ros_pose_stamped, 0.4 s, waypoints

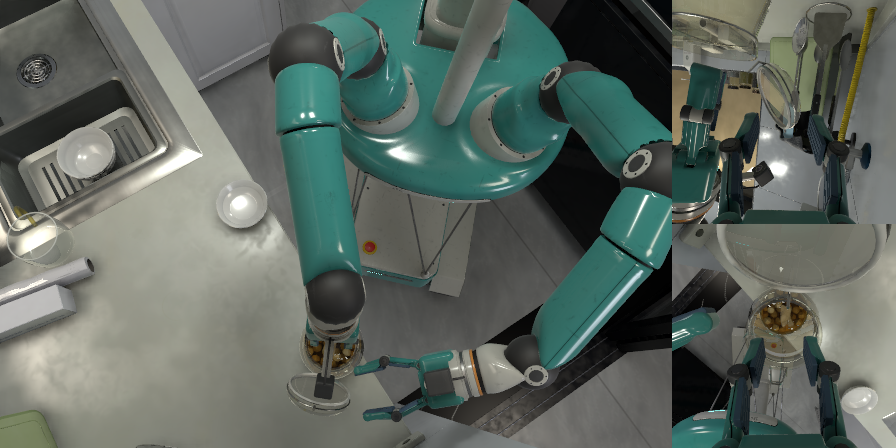R 574 -124 1027, 14 2 -99, 14 -99 0, 40. L 640 -54 1066, 37 -87 -31, 91 42 -8, 52. Camera 639 -112 1880, -28 -5 -96, -22 97 1
right_pose: {position: {x: 0.5737, y: -0.1243, z: 1.0273}, orientation: {x: -0.995, y: -0.068, z: -0.072, w: 0.005}}
right_gripper: {position: 0.0404}
left_pose: {position: {x: 0.6397, y: -0.0536, z: 1.0660}, orientation: {x: 0.418, y: 0.693, z: -0.342, w: 0.477}}
left_gripper: {position: 0.0515}

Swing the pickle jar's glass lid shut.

right_pose: {position: {x: 0.4552, y: -0.1204, z: 1.0262}, orientation: {x: -0.985, y: -0.008, z: -0.173, w: -0.001}}
left_pose: {position: {x: 0.6394, y: -0.0536, z: 1.0662}, orientation: {x: 0.418, y: 0.693, z: -0.342, w: 0.477}}
